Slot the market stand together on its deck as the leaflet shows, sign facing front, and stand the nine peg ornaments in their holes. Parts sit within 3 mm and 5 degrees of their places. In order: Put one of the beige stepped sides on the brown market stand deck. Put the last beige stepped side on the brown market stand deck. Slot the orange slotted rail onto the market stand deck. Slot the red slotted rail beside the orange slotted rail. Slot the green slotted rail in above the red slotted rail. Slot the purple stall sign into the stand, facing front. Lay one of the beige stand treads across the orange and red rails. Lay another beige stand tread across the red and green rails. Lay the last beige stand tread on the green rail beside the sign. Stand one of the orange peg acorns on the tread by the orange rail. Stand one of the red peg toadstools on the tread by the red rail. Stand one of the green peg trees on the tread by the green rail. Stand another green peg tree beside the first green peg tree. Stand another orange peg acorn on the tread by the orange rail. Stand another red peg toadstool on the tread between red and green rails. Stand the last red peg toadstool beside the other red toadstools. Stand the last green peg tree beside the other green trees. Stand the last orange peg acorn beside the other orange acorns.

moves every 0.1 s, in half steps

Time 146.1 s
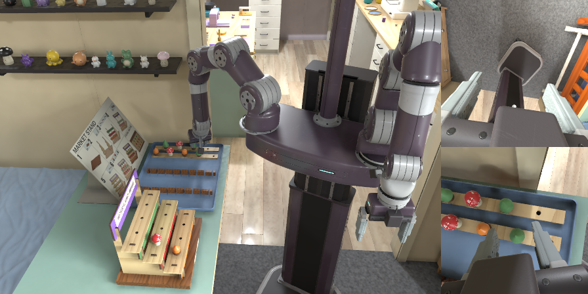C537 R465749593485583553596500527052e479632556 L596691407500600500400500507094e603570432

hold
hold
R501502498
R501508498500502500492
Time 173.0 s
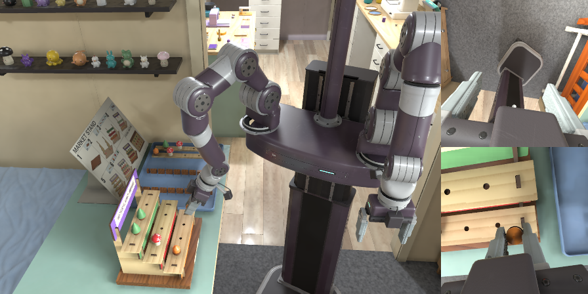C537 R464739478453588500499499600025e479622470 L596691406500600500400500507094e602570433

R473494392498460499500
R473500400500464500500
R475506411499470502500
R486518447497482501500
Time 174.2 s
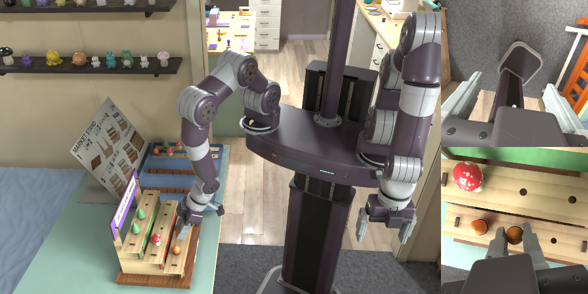C537 R459744457454588488474500596025e482624461 L596691406500600500400500507094e603570432

R501516503
R501514503
R500510500
R502510501
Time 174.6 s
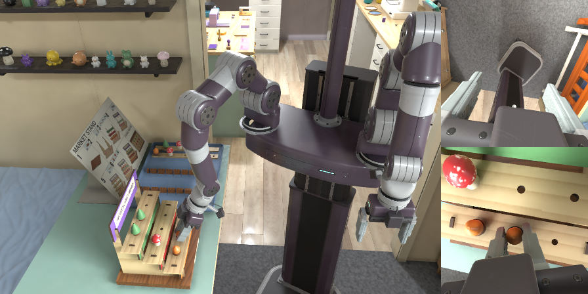C537 R458746457454588488474500596025e481626461 L596691406500600500400500507094e603570433

hold
hold
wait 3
R501502503
hold
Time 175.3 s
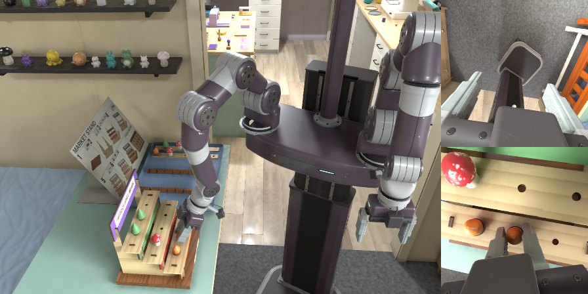C537 R459747457454588488473500596025e481627460 L596691406500600500400500507094e603570433

hold
hold
R501502503499500502513
hold
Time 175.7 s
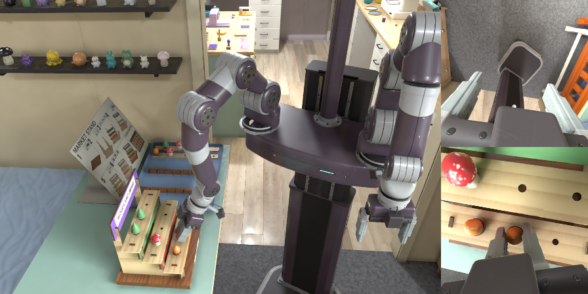C537 R459747457454588488473500596025e481627460 L596691406500600500400500507094e603570432

hold
hold
R500500500
R502480501
R501454503
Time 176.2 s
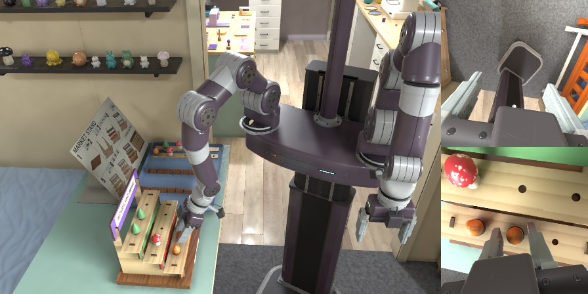C537 R459746457453588488474500596038e482625461 L596691406500600500400500507094e603570433

R503434522501506498500
R502426545500514500500
R502450575500522500500
R501484602500530500500
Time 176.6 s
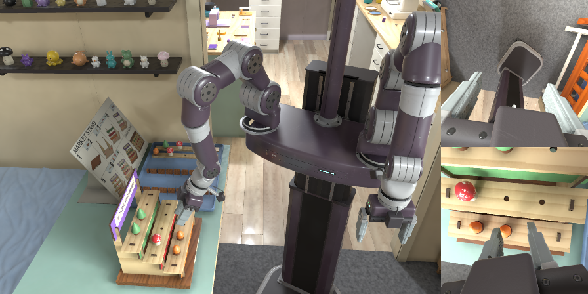C537 R459731466453588492482500598038e482612468 L596692406500600500400500507094e603570432

R501506614500536500500
R501514616500538500500
R500516618502538501500
R498514618502536501500
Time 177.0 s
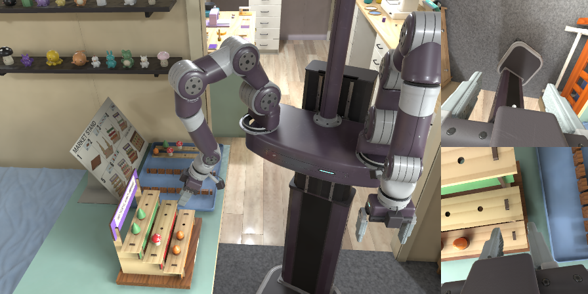C537 R459733490453588504509501600038e474614483 L596691406500600500400500507094e603570432

R496514617502536501500
R494514618502536501503
R488512616502536501500
R486512616502536501500
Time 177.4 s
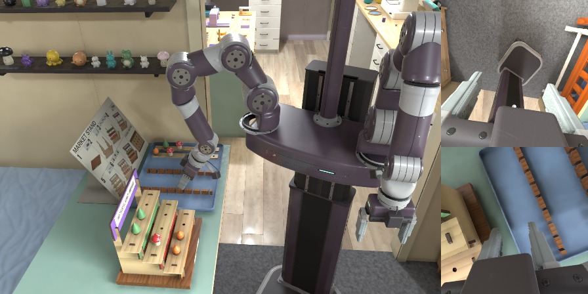C537 R457735512455588514531501595041e468617506 L596691406500600500400500507094e603570432

R484512615502538501500
R483512613502536501503
R482512614502536501500
R482512614503536499500
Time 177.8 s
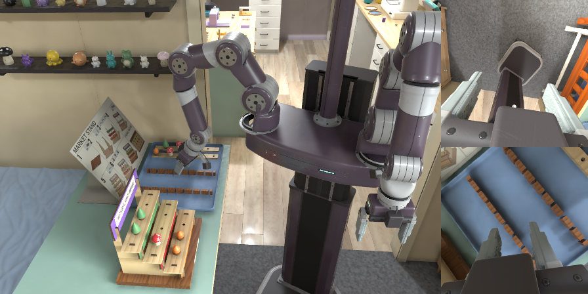C537 R453738539461588527558501582044e469618526 L596691406500600500400500507094e603570432

R483512613501536498500
R481512612500536500503
R484512611502536501500
R484510611503536499500
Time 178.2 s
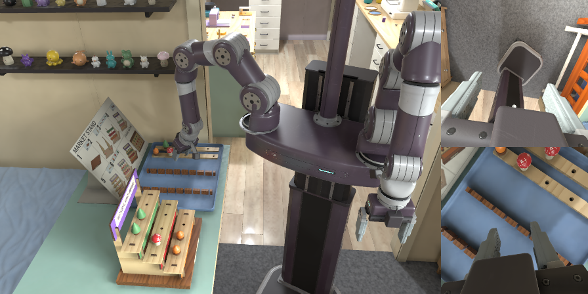C537 R448741564469588536577501564047e471621540 L596691407500600500400500507094e603570432

R484510611503536499500
R484512611502534501504
R484512609500534500500
R484510611500536500500
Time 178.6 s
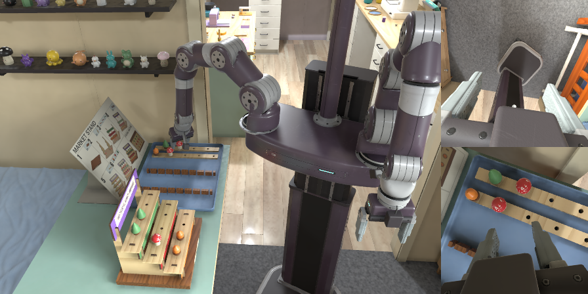C537 R444743587480588542591500542051e471626551 L596691407500600500400500507094e603570432

R484510604502534501500
R488510593503530499500
R492514563503522499500
R496520530500512500500
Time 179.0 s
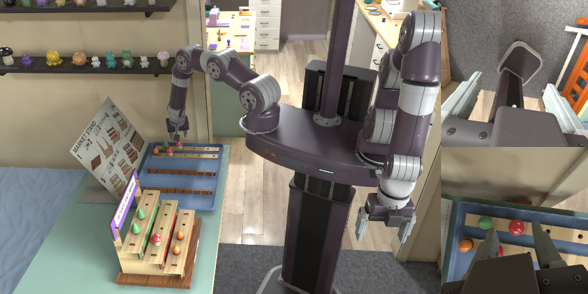C537 R441745606489588546597500523051e469632559 L596691407500600500400500507094e603570432

R501514511
R501506503
hold
hold
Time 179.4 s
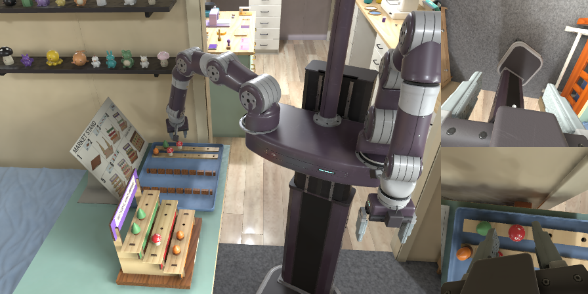C537 R441748608491588546598500520051e469635560 L596691407500600500400500507094e603570432

hold
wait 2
R501500496
hold
hold
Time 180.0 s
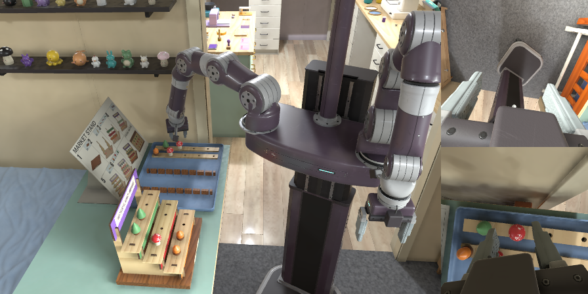C537 R441748608491588546598500520051e469635560 L596691407500600500400500507094e603570432

hold
R503520499502500501494
R503538499502500501491
R501548498
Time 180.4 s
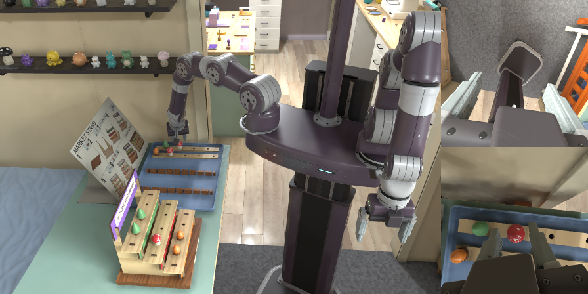C537 R441753608491588546598500520042e469639560 L596691407500600500400500507094e603570432

R501548498
R501538498
R501524498
R501512498
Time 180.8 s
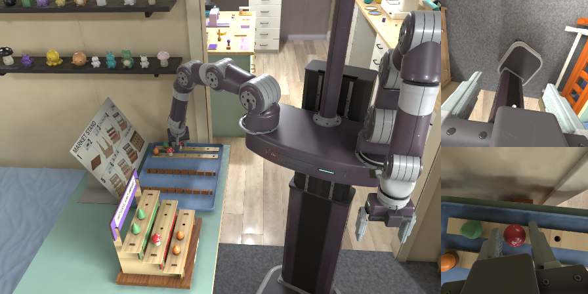C537 R441760608491588546598500520042e469647560 L596691407500600500400500507094e603570432

hold
hold
R503500499500500500460
R503500499500500500460
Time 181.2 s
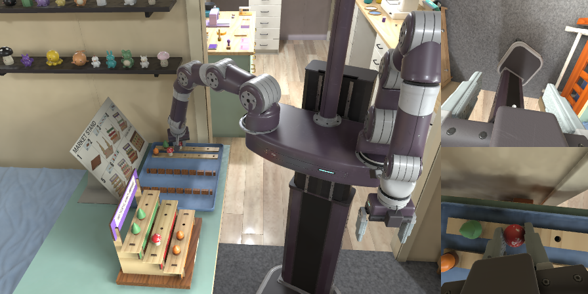C537 R441760608491588546598500520031e469647560 L596691407500600500400500507094e603570432

R501502498500500500469
R501502498
R503496499
R503476499
